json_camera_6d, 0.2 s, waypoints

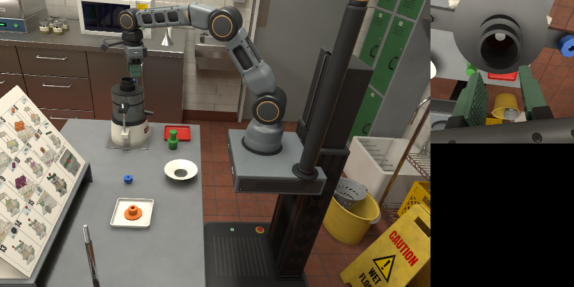R -308 -274 1189, -9 84 53, -40 -52 76, 39. Base. Camera 1555, 9 -84 -54
{"arm": {"position": [-0.308, -0.274, 1.189], "rotation": [-0.913, 0.147, -0.380, -0.398, -0.520, 0.756], "gripper": 0.039}, "base": [0.000, 0.000, 0.000]}

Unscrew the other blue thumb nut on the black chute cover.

{"arm": {"position": [-0.325, -0.296, 1.233], "rotation": [-0.995, -0.056, -0.078, -0.036, -0.537, 0.843], "gripper": 0.038}, "base": [0.000, 0.000, 0.000]}
